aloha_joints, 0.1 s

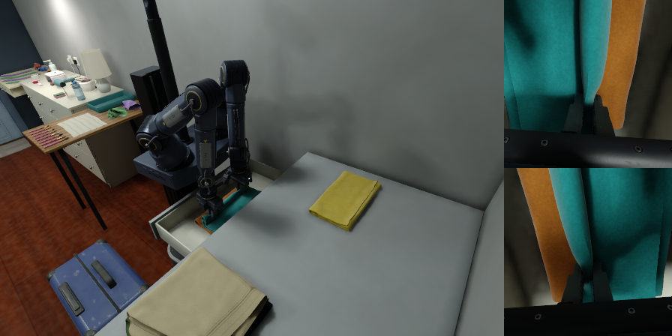R joints -17 61 -27 131 -42 -6 -39, 286 -198 777, -7 1 -100, 99 -11 -7, 11. L joints -42 70 -11 116 -21 11 -37, 294 -8 777, -6 1 -100, -99 11 7, 10. Torso joints 574. Base. Camera 939 -749 1600, -49 65 -58, 83 56 -8
[-0.736, 1.220, -0.184, 2.016, -0.366, 0.193, -0.649, 0.09, -0.291, 1.066, -0.475, 2.288, -0.742, -0.107, -0.684, 0.10, 0.574, 0.000, 0.000, 0.000]

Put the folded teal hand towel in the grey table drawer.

[-0.742, 1.220, -0.183, 2.031, -0.363, 0.184, -0.644, 0.40, -0.310, 1.075, -0.492, 2.311, -0.733, -0.136, -0.684, 0.40, 0.574, 0.000, 0.000, 0.000]
